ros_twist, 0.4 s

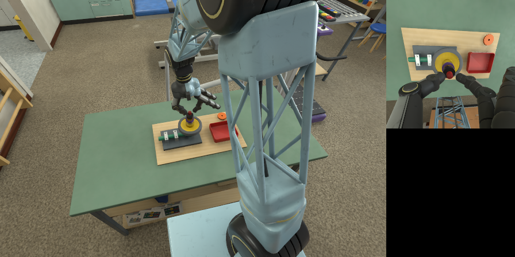R 604 71 1011, 1 -11 -99, 0 -99 11, 24, tips 0 -25 176, 30 123 159, 0 22 178, -30 123 159. Base. Head -13 51. Camera 14 187 1627, 61 -14 -78, -22 -98 0

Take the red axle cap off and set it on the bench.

twist: {linear: {x: -0.001, y: 0.000, z: -0.021}, angular: {x: 0.00, y: 0.00, z: 0.00}}
gripper: {position: 0.024}
thumb: {thumb_x: 0.000, thumb_y: 0.000, thumb_z: 0.000}
index: {index_x: 0.000, index_y: 0.000, index_z: 0.000}
middle: {middle_x: 0.000, middle_y: 0.000, middle_z: 0.000}
ring: {ring_x: 0.000, ring_y: 0.000, ring_z: 0.000}
cmd_vel: {linear: {x: 0.000, y: 0.000}, angular: {z: 0.000}}
head: {pan: 0.00, tilt: 0.00}
